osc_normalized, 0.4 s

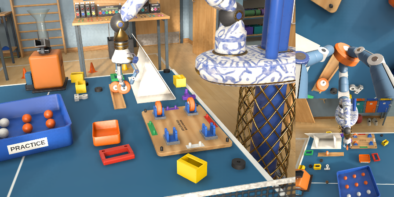R 562 56 146, 0 -2 -100, 100 2 0, 26, tips 0 -30 147, 15 6 149, -16 6 149. Base. Camera 648 1309 566, -13 -92 -37, -99 16 -5

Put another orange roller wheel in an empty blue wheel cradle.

[0.000, 0.000, 0.000, 0.000, 0.000, 0.000, 0.83, 0.000, 0.000, 0.000, 0.000, 0.000, 0.000, 0.000, 0.000, 0.000, -0.026, 0.336, 0.002]
